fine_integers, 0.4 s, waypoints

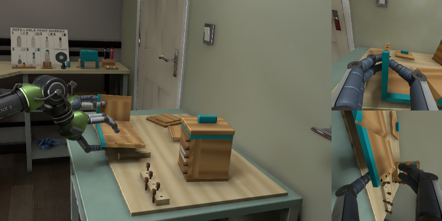R 548 -55 902, 90 9 -43, 44 -9 89, 51, tips 0 -35 145, 12 33 146, -12 33 146. L 603 290 915, 100 -7 -1, -7 -100 3, 5, tips 0 11 142, 12 -13 145, -12 -11 145. Base. Camera 312 -1055 1296, 37 89 -28, 93 -37 6
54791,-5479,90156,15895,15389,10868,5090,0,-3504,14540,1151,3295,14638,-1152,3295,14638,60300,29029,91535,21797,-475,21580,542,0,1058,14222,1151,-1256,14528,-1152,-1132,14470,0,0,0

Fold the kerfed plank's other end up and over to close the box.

55381,-6766,95207,16228,14630,12302,4949,0,-3367,14530,1152,3329,14643,-1151,3329,14643,60256,26886,91747,21702,-147,21556,0,0,-706,13282,1151,502,13740,-1151,442,13766,-8,10,1
